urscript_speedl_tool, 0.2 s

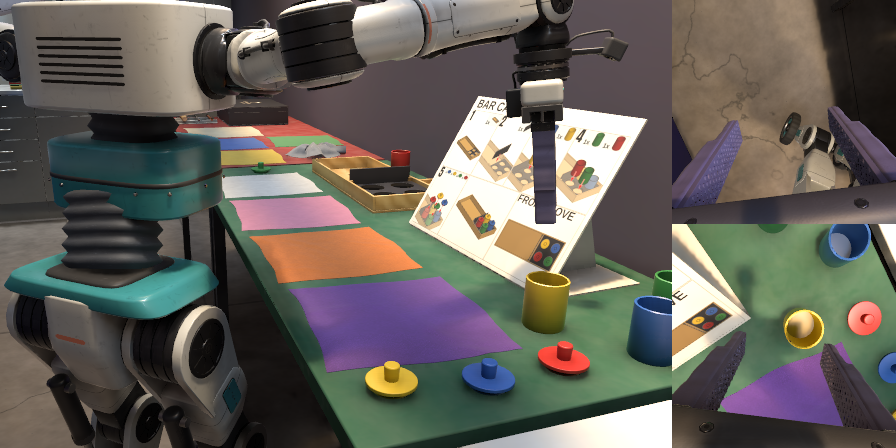R 284 202 766, 12 99 -6, -34 -1 -94, 78. L -623 135 1457, 0 100 -1, 98 0 21, 90. Base. Camera 361, 0 29 96, 100 -1 0

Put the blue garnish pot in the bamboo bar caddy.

speedl(in_tool([0.175, 0.102, 0.093, -0.03, 0.09, 0.23]), a=5) # right
rq_move(100) # right
speedl(in_tool([0.000, 0.000, 0.000, 0.00, 0.00, 0.00]), a=5) # left
rq_move(76) # left
set_base([0.000, 0.000, 0.00])
